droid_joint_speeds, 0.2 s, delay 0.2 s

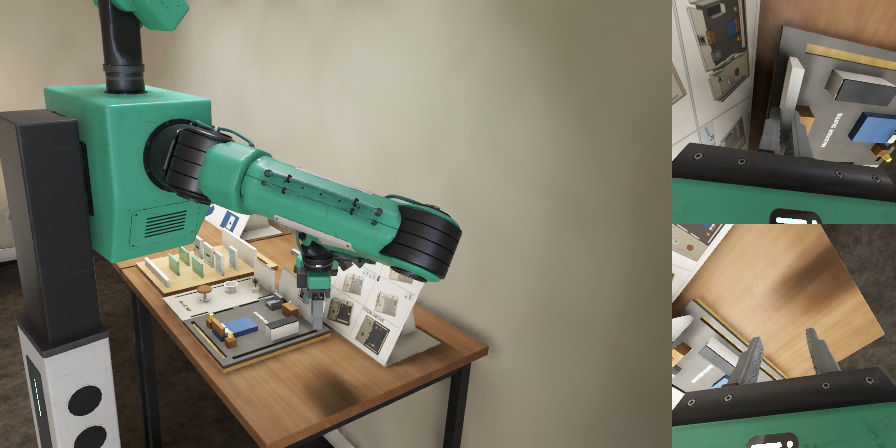R joints 67 70 -102 141 -122 76 114, 321 -278 154, 0 0 -100, -61 -79 -1, 52. L joints 67 2 -99 83 75 -86 167, 464 -88 77, -14 12 -98, -98 10 15, 9. Torso joints 765. Base. Camera -410 -1091 757, 65 68 -33, 73 -68 3

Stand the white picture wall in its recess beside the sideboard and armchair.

[0.00, 0.00, 0.00, 0.00, -0.01, 0.00, 0.00, 0.53, -0.21, 0.23, 0.14, 0.27, -0.43, 0.14, 0.00, 1.00, 0.002, 0.000, 0.000, 0.00]
